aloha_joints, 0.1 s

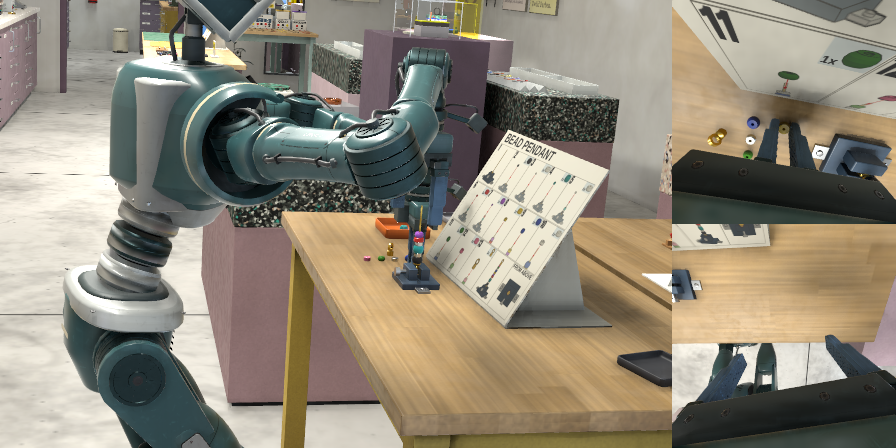R joints 116 78 -89 132 -68 106 -123, 297 -301 1054, 0 -1 -100, 0 -100 1, 110. L joints 84 19 -93 82 -95 84 -129, 499 52 864, 0 -1 -100, -22 -98 0, 15. Torso joints 362. Base. Camera -439 -1637 1383, 40 89 -23, 92 -40 6
[1.458, 0.332, -1.616, 1.431, -1.664, 1.470, -2.254, 0.14, 2.021, 1.364, -1.553, 2.298, -1.187, 1.854, -2.154, 1.00, 0.362, 0.000, 0.000, 0.000]

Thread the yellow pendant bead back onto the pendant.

[1.475, 0.333, -1.606, 1.441, -1.651, 1.488, -2.248, 0.09, 2.022, 1.365, -1.552, 2.298, -1.187, 1.854, -2.154, 1.00, 0.362, 0.000, 0.000, 0.000]
